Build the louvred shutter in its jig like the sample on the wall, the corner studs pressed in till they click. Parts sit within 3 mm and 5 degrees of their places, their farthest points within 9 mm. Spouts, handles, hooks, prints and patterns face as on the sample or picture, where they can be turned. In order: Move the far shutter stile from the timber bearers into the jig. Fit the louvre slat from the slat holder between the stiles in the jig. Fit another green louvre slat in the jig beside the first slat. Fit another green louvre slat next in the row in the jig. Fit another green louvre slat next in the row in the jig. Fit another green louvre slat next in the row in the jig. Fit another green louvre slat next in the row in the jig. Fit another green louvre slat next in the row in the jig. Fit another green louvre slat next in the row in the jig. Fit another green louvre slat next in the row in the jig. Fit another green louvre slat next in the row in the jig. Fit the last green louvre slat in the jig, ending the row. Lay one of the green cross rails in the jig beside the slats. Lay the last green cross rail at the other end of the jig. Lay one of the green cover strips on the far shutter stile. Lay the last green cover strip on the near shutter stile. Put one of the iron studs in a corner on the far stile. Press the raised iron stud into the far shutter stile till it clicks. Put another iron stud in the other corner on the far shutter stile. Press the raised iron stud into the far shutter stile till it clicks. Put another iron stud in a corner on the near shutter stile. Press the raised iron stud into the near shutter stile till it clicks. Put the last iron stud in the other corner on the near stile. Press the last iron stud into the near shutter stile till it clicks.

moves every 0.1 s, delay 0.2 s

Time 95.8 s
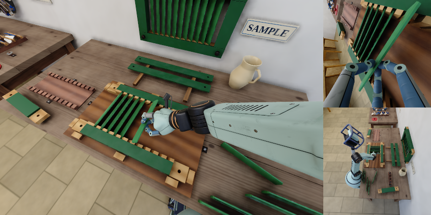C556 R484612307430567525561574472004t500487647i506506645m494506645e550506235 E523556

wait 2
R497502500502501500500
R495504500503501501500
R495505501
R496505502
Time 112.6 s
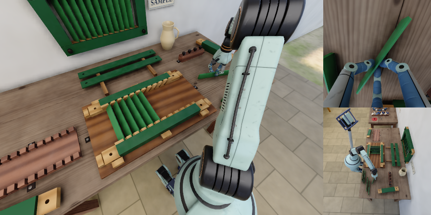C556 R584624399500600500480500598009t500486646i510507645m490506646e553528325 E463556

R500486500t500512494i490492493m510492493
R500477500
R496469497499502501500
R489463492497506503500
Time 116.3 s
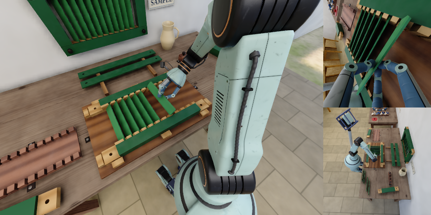C556 R500614346437565458557575532004t500487646i507506644m494506644e533515307 E463556

R498503497502503501500
R497504496502503501500i491492494
R496506496
R494509495
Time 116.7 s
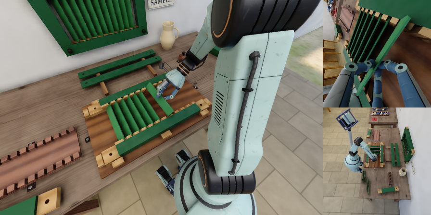C556 R498615345436566461558575532004t500487646i507506644m494506644e533514306 E463556

R491510494
R490511494
R491511495
R493508496
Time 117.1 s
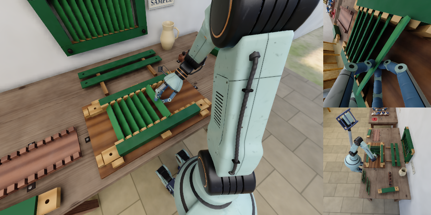C556 R495618343435566462558575532004t500487646i507506644m494506644e532514306 E463556

R496505497
R498503499
hold
hold
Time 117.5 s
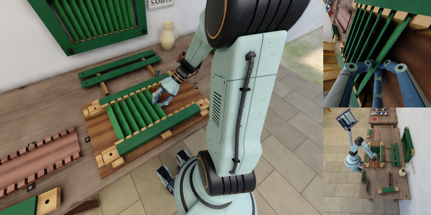C556 R492622341435566462558575532004t500487646i507506644m494506644e531515307 E463556

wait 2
Rt500506497i496496497m504495497
Rt500501500i499500500m501500500
Rt500498500i502501500m498501500
Rt500496500i504502500m496502500
Rt500496500i504502500m496502500
Rt500497500
Ri503501501m496501501
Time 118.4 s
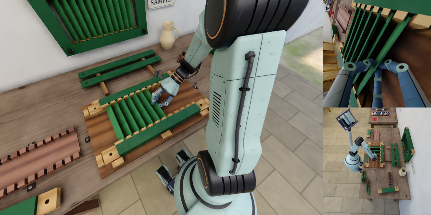C556 R492622341435566462558575532010t500484646i509507644m492508644e531515308 E463556

Rt500499500i504501501m495501501
R502499500t500498500i505501502m495501502
R504496502i505501502m496501502
R508491505m497501501
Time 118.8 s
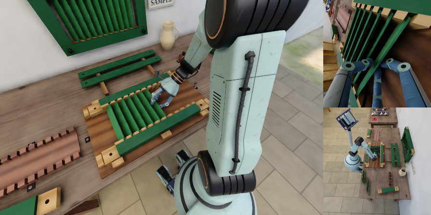C556 R492622341435566462558575532018t500481646i513509645m487509645e531515308 E463556

R513485508
R519480508503498500500
R526477505509495500500
R535481502515491500500
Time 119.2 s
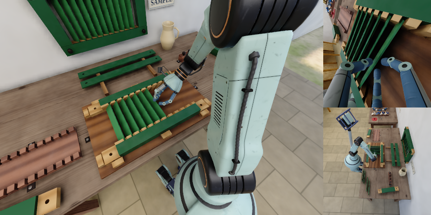C556 R497617344435566463558575533023t500480646i517510646m483510646e532514306 E463556

R546489502521487499500
R554495503525484498500
R557497503526482497500
R557498504525481496500
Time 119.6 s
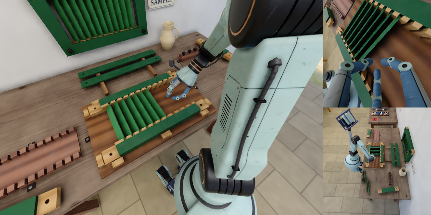C556 R514611345440575472551563559024t500480646i517510646m483510646e536510298 E463556

R557498503524480495500
R557498503524480494500
R558497503524479493500
R557497503522479491500
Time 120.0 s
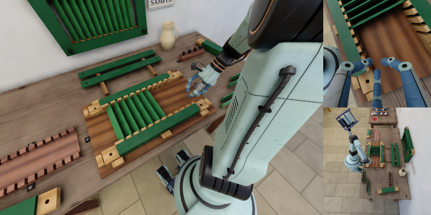C556 R539610347451586487532532589024t500480646i517510646m483510646e538507290 E463556

R557498504521479490500
R557498504521479490500
R556498503520479489500
R553499503518480488500
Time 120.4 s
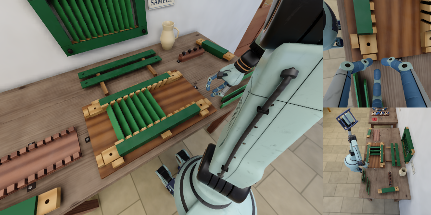C556 R565609348463593504503497600024t500480646i517510646m483510646e540506287 E463556

R549499503516482488500
R543499503514484489500
R537500503511486490500
R530502503509488491500
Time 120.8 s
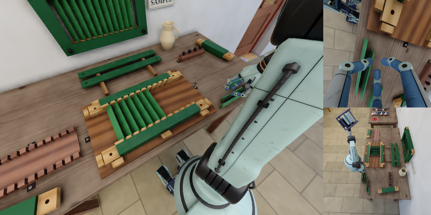C556 R588608350475595520473473592024t500480646i517510646m483510646e544506288 E463556

R522505503507491493500
R514507503505495495500
R506507503
R501505502501499499500
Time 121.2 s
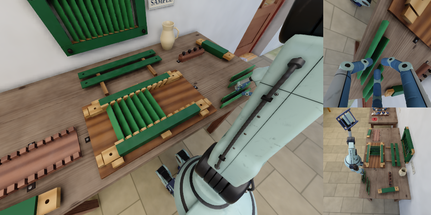C556 R599609351481594529455466583024t500480646i517510646m483510646e549507289 E463556

hold
hold
hold
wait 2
R500505500
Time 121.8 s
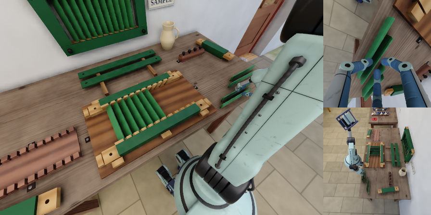C556 R600611352482594530453465581024t500480646i517510646m483510646e550507290 E463556

R500510500499500500500
R500516500
R500520500
R500520500
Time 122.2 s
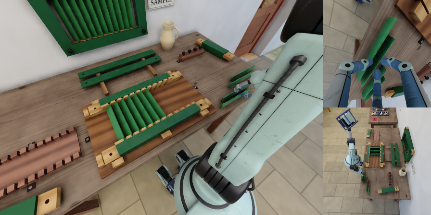C556 R600614352482594529453466582024t500480646i517510646m483510646e551508291 E463556

R500517500
R500512500
R500508500
R500504500
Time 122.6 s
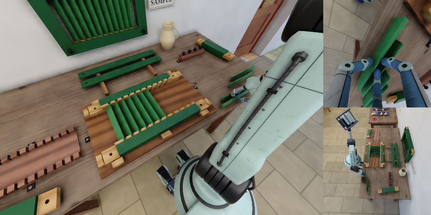C556 R600622351482594529453466582024t500480646i517510646m483510646e554509294 E463556

hold
hold
Rt500505500i496498500m503498500
Rt500509500
Rt500504500i496498500m503498500
